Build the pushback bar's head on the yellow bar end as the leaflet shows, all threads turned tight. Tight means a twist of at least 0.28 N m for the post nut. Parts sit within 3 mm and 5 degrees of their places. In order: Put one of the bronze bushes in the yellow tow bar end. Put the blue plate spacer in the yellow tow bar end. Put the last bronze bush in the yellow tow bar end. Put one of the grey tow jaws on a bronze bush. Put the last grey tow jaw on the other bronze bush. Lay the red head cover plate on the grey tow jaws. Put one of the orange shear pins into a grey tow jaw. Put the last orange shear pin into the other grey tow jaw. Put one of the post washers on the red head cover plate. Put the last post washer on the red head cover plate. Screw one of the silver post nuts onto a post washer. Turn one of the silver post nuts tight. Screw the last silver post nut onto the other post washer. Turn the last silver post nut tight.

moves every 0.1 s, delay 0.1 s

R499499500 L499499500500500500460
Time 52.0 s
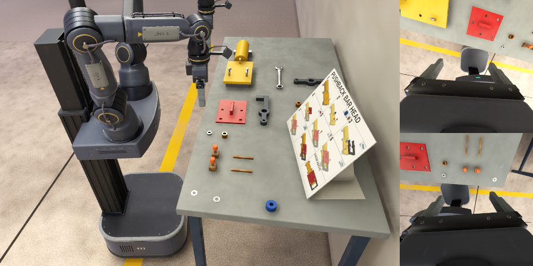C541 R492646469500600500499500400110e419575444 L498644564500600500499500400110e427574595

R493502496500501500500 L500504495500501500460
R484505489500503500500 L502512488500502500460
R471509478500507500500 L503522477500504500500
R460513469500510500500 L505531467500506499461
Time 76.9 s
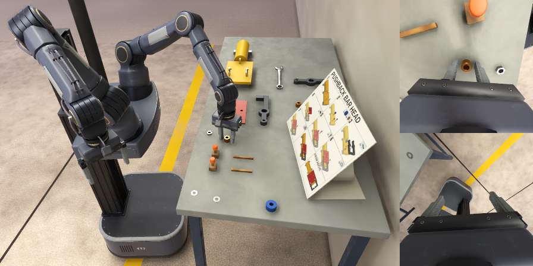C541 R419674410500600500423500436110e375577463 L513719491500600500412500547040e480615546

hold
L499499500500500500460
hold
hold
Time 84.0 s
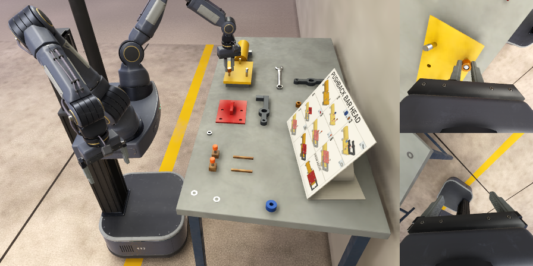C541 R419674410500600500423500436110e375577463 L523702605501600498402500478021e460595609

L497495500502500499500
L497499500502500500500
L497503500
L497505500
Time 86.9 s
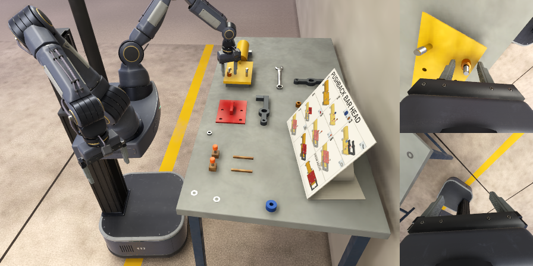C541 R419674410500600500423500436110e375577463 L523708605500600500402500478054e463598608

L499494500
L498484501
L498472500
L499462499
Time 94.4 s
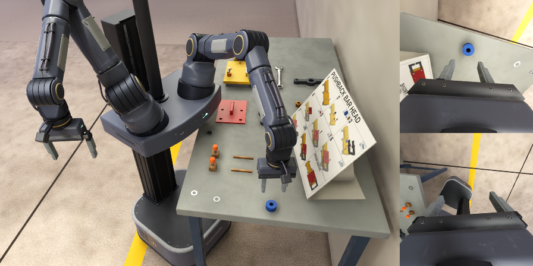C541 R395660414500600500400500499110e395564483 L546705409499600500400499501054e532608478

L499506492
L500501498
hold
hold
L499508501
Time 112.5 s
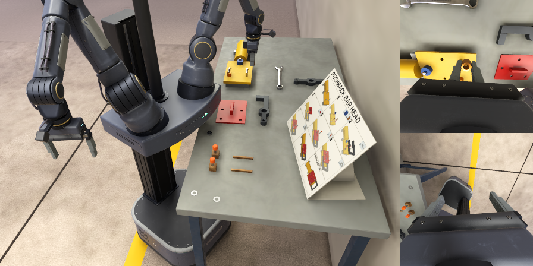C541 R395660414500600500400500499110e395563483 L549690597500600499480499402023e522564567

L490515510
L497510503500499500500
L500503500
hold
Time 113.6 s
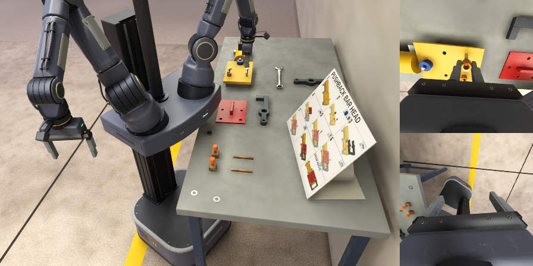C541 R395660414500600500400500499110e395563483 L545694601500600500484500401023e527567569

hold
L500501499
L499503499
L499505500
L500504500
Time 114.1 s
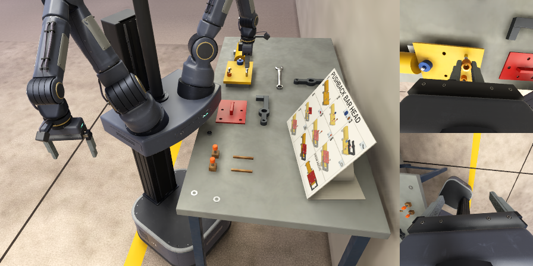C541 R395660414500600500400500499110e395563483 L545695601500600500484500401023e528567569

L500503500
L500503500
L500503500
L500503500
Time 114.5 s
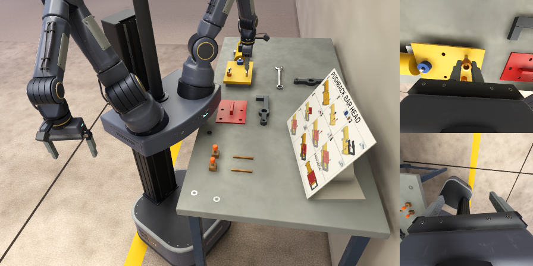C541 R395660414500600500400500499110e395563483 L545697601500600500484500401023e529568570

L499503500
L499504500500500499500
L499504500500500498500
L499504500500500498500
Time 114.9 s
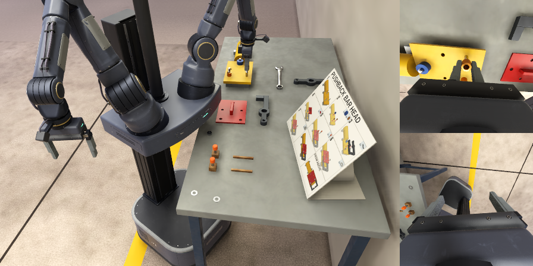C541 R395660414500600500400500499110e395563483 L545699601500600500484500401023e531569571

L499505499500500498500
L499505499
L499505500500500499500
L499505500
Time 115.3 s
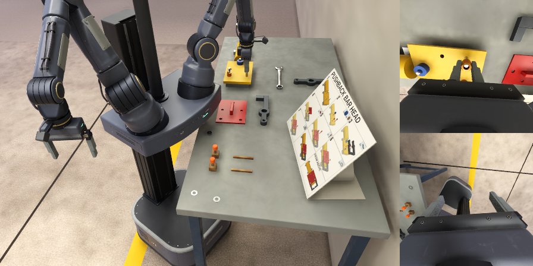C541 R395660414500600500400500499110e395563483 L545701601503600500484500401023e531570573

L499505500
L499504499500500502500
L499504499e510505497
L500505499500501502500e510506497
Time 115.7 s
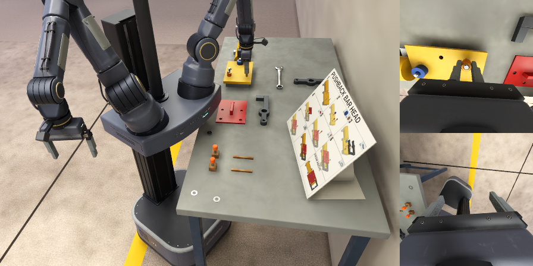C541 R395660415500600500400500499110e395563483 L545703601503600500484500401023e533572574

L500505499500501502500
L500505500
L500505500
L500505500
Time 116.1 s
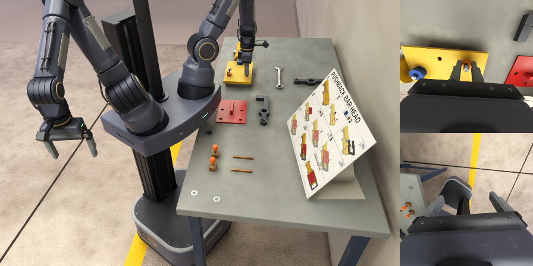C541 R395660415500600500400500499110e395564483 L545705601500600500483500401023e537574574

L500505500
L500505500
L500504500
hold
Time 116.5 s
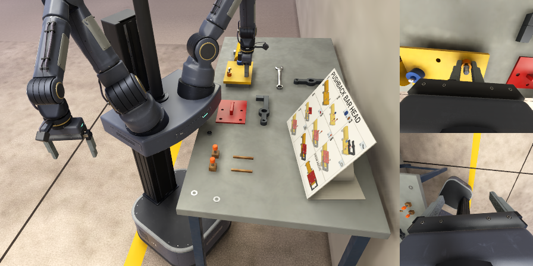C541 R395660414500600500400500499110e395564483 L545708601500600500483500401023e538576576

hold
L500500499500499500517
hold
L499500499500500500500
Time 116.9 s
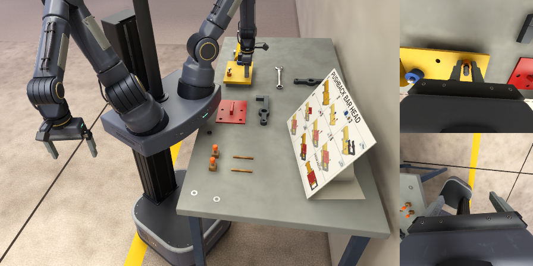C541 R395660414500600500400500499110e395564483 L545708601500600500484500401023e538576576

hold
hold
hold
L500498500
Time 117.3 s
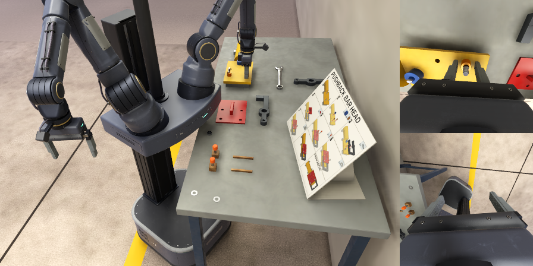C541 R395660414500600500400500499110e395564483 L545709601500600500483500401040e538576576

L500490500
L500479500
L500467500
L502461499
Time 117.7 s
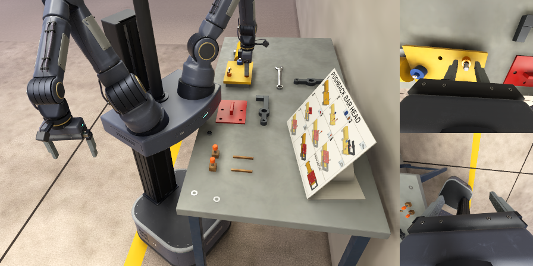C541 R395660415500600500400500499110e395564483 L545702601500600500483500401040e536573573

L512468498
L526479498
L542493496
L555502495
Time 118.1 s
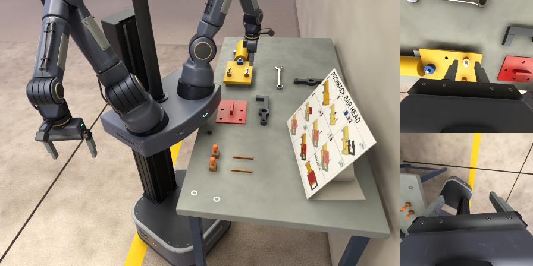C541 R395660414500600500400500499110e395564483 L553690601501600500483500401040e526566567

L561509493
L561512493500500500500
L562513493
L561513494
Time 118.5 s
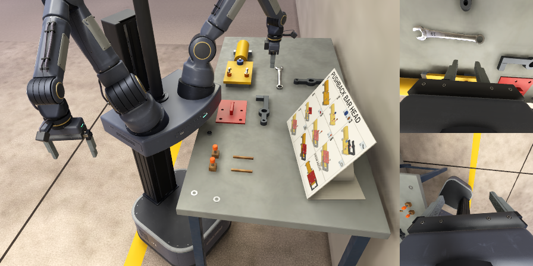C541 R395660414500600500400500499110e395564483 L579694598499600500483500401040e542574564

L562513494
L560513494
L560513494
L561513494e531544493
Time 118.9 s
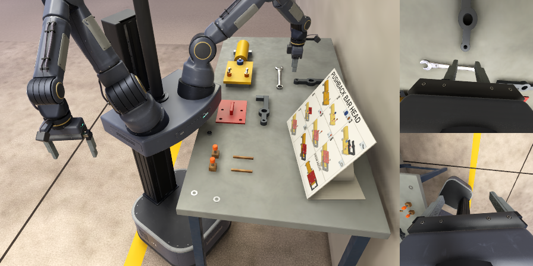C541 R395660414500600500400500499110e395564483 L606700596499600500483500401040e557588561

L558512494
L552511495
L541509497
L527505498
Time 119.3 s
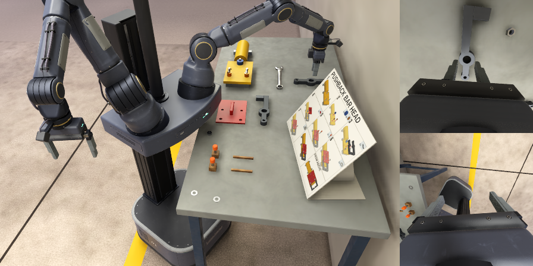C541 R395660414500600500400500499110e395564483 L630706593499600500483500401040e569608559

L514501500
hold
hold
L499499500
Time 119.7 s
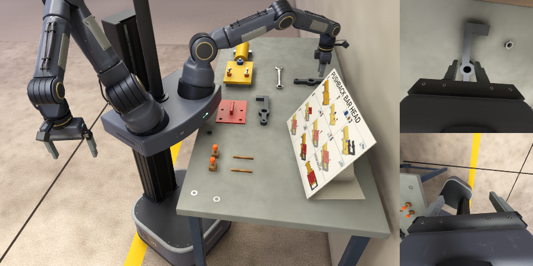C541 R395660414500600500400500499110e395564483 L636707593500600500483500401040e572617561

hold
hold
L498499500
hold
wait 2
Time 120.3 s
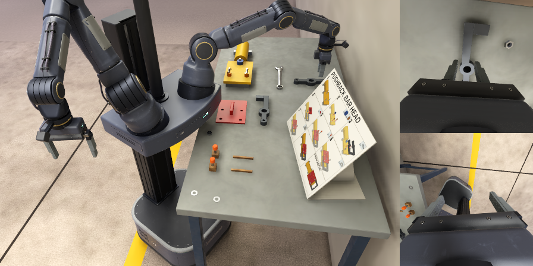C541 R395660414500600500400500499110e395564483 L636707593500600500483500401040e572616561

L498508500
L498518500
L498524500
L499523500
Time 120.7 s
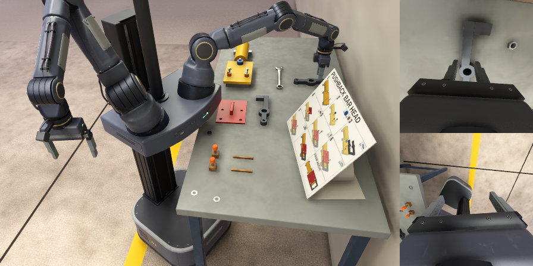C541 R395660414500600500400500499110e395564483 L635712593500600500483500401040e572618561

L500518500
L499511500
hold
L499500500
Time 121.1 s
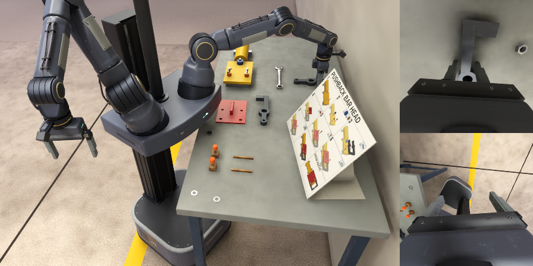C541 R395660414500600500400500499110e395564483 L635719593500600500483500401040e574624562

hold
hold
L499499500500499500460
hold
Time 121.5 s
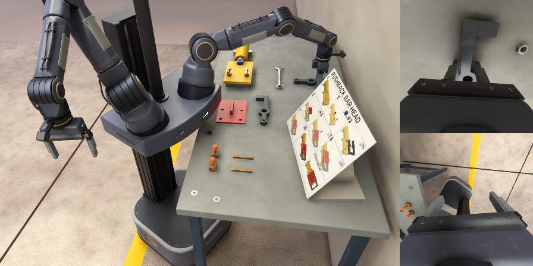C541 R395660414500600500400500499110e395564483 L635720593500600500483500401040e574624562

hold
hold
hold
hold
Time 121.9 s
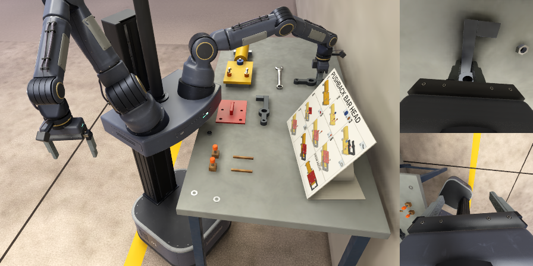C541 R395660414500600500400500499110e395564483 L635720594500600500484500401023e574624562

hold
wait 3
L499487499
L499474499500501500500
L498461498500505499500
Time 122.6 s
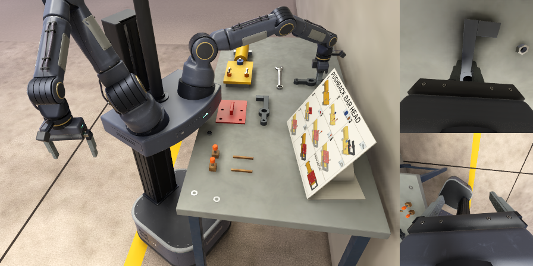C541 R396660415500600500400500499110e395564483 L635719593500600500484500401023e573623562

L492455495500510499500
L481459487500522500500
L472466480500533500500
L466473475500541500500e479453489
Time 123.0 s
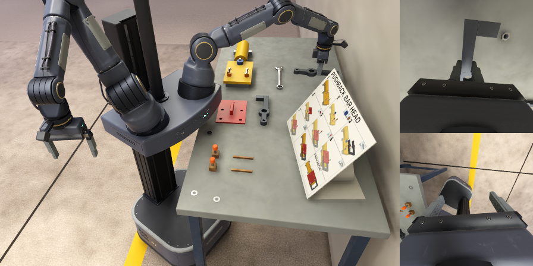C541 R395660414500600500400500499110e395564483 L632703591500600500466500406023e569608559

L465477475500543501500
L466481475500545501500
L467483476500546500500
L466483475500546500500
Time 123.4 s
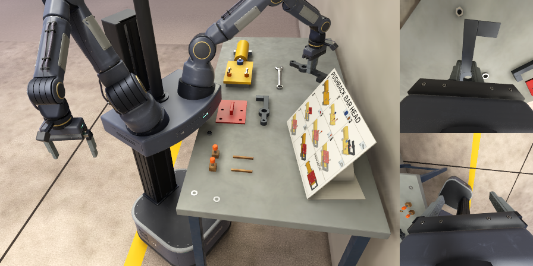C541 R395660414500600500400500499110e395563483 L617695579500600500415500447023e559589556

L464482474500546501500
L463482473500543501500
L463483474500539500500
L471486478500527500500
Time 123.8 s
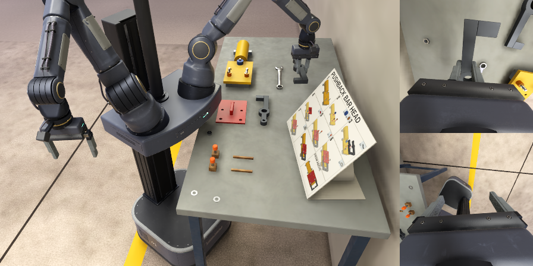C541 R395660414500600500400500499110e395563483 L603689568500600500401500513023e546576558

L478489484500517501500
L489493492500507501500
hold
hold
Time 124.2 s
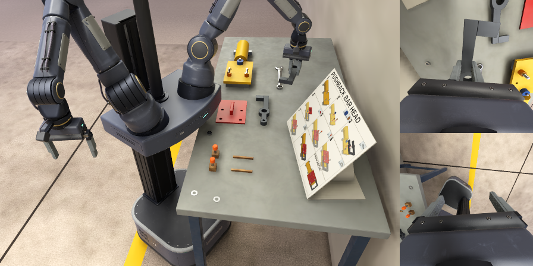C541 R395660414500600500400500499110e395563483 L593685561500600500409500541023e539570559

hold
B499499501
B493494510
B483485527
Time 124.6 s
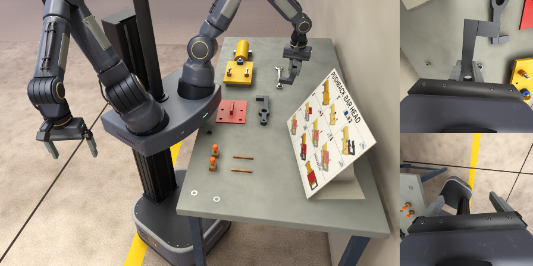C541 R395660414500600500400500499110e395563483 L593686561500600500409500541023e539571559

B473475544
B465468556
B462465560
B465467557
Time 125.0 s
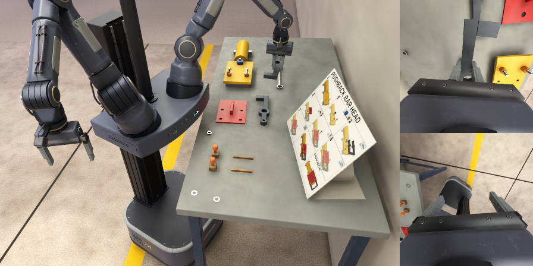C541 R393660408500600500401500487110e385563476 L573685577500600500404500529023e518570569

B471473549
L501497499 B481482533
B491492515
hold
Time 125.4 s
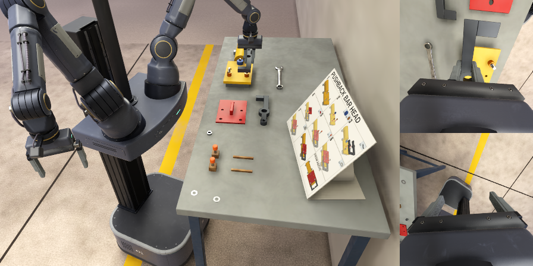C541 R392660400500600500404500473110e374563466 L544685593500600500401500515023e493571577

hold
hold
hold
hold
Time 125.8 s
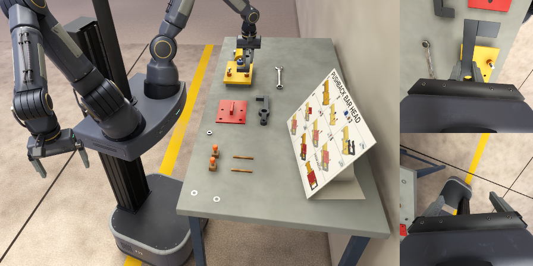C541 R393660400500600500404500473110e374563465 L545686593500600500401500515023e492571577

L499503497
L500512495500501500500
L500521495
L500525498
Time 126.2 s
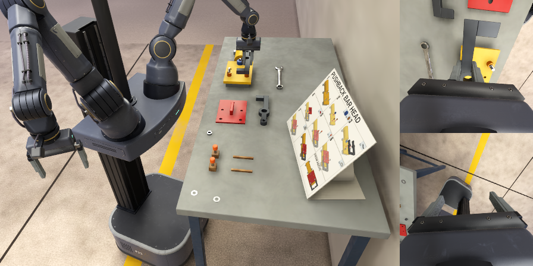C541 R392660400500600500404500473110e374563465 L545689592500600500401500516023e494572577

L499522500
L498515500
L499505500
hold
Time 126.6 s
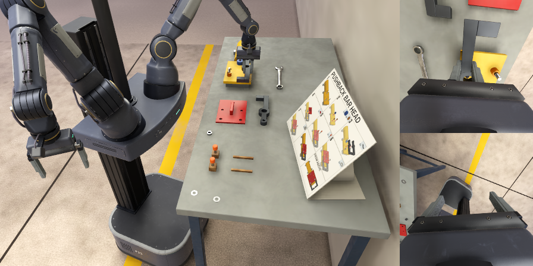C541 R393660400500600500404500473110e374563465 L545699592500600500401500516023e501577578

L499496500
hold
hold
L499498500
L500500500500501500500
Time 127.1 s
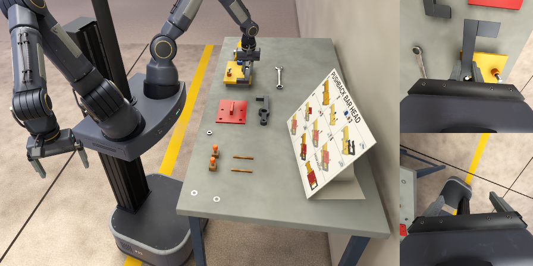C541 R392660400500600500404500473110e374563465 L545700592500600500401500516023e502578578

L500502500
L500501500
L499500500
L499499500
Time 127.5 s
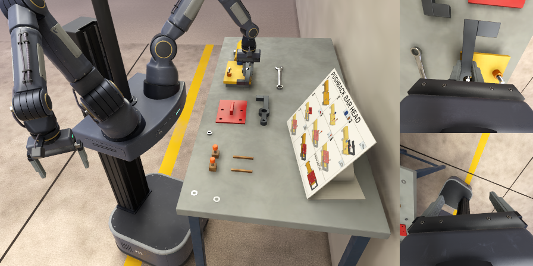C541 R392660400500600500404500473110e374563465 L545703592500600500401500517023e503579578

L498498500
L499498500
hold
L499498499
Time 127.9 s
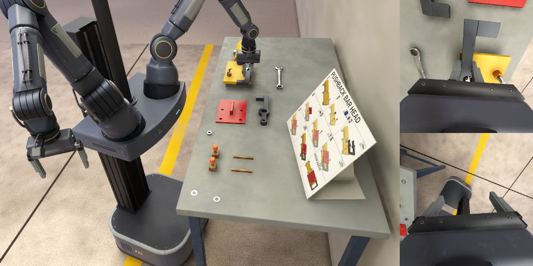C541 R392660400500600500404500473110e374563465 L545704592500600500401500517023e504579579

hold
L498498500
L499499500
L499500500
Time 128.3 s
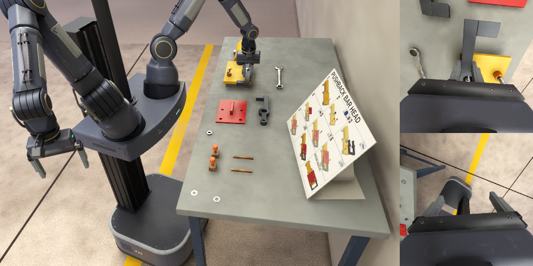C541 R392660400500600500404500473110e374563465 L545704592500600500401500517023e504580579

L499501500
L499501500
L499501499
L499500499
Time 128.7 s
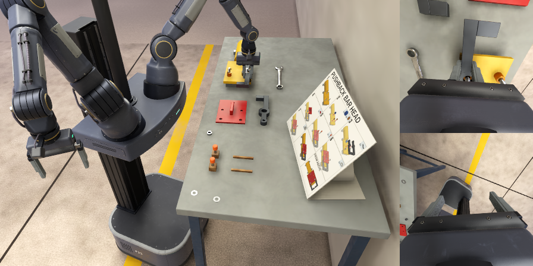C541 R392660400500600500404500473110e374563465 L545706592500600500401500517023e505581579

L499500499
L499500500
L499499500
L499498500
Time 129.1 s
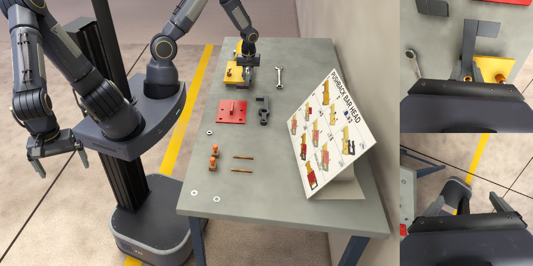C541 R392660400500600500404500473110e374563465 L545708592500600500401500517023e506582579

hold
hold
L499496499500500500517
L499499499
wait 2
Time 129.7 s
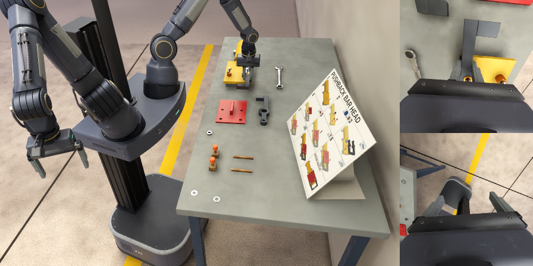C541 R392660399500600500404500473110e374563465 L545708592500600500401500517027e507583579

hold
hold
hold
L499492500
L499481500
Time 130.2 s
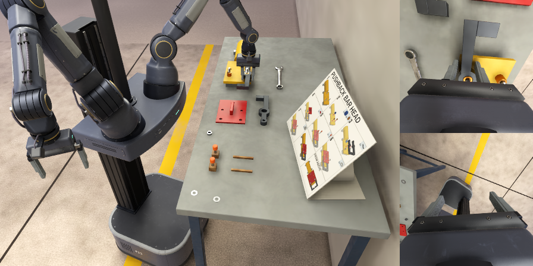C541 R392660399500600500404500473110e374563465 L545708592500600500401500517040e507583579

L499471500
L499463500500498500500
L500467495500491500500
L503478488500482500500
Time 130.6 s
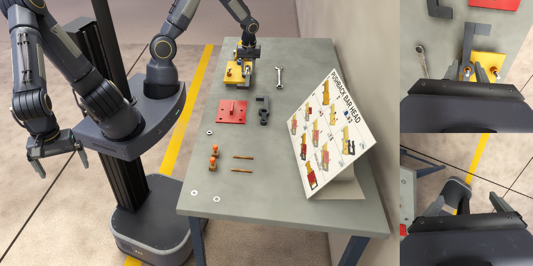C541 R392660399500600500404500473110e374563465 L545695592500600500401500514040e500576578

L506490480500471500500
L508499474500462500500e508499477
L508504472500456500500
L508506473500453500500
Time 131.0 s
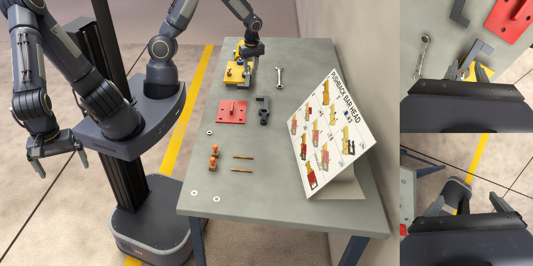C541 R392660400500600500404500473110e374563465 L548692582500600500405500468040e499573571

L507507476500452500500
L506507477500452500500
L506507478500452500500
L507507478500452500500
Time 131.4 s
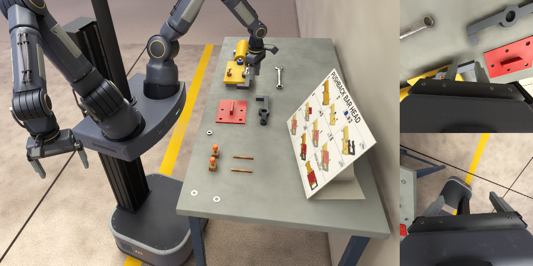C541 R392660399500600500404500473110e374564465 L551695572500600500450500413040e504575560

L506508479500452500500e510508468
L505508479499453499500e509509467
L506508479500452499500e508511467
L507508479500453500500e507512468
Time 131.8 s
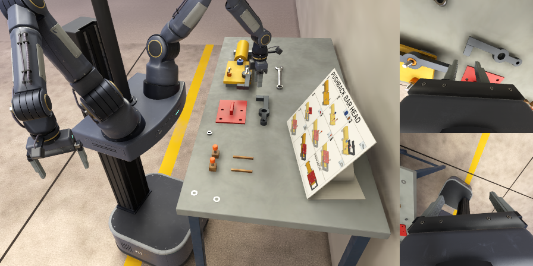C541 R392660399500600500404500473110e374563465 L554698563500600500519500402040e509578546

L507509477499452500500e506514466
L507510476499452500500e505516466
L507510474500454500500
L507510474500458500500
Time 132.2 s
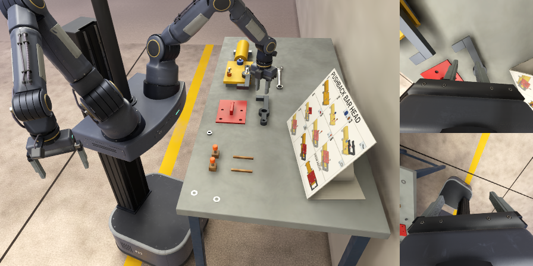C541 R392660399500600500404500472110e374563465 L558703553500600500579500439040e512584532

L506509475500464500500
L505507481500475499500
L503504489500486499500
hold
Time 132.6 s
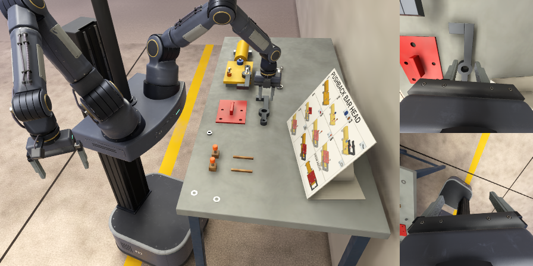C541 R392660399500600500404500473110e374564465 L561707543500600501598500481040e512591519

hold
L499500501
hold
hold
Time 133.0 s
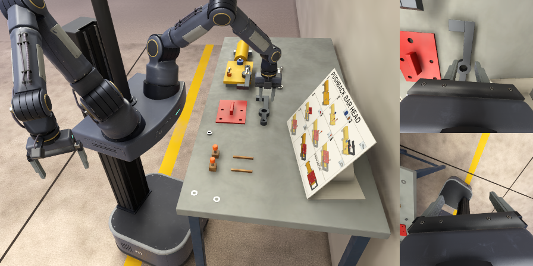C541 R392660399500600500404500473110e374564465 L561707542500600500599500483040e512592518

L500500502
hold
hold
L499501501
L498509501
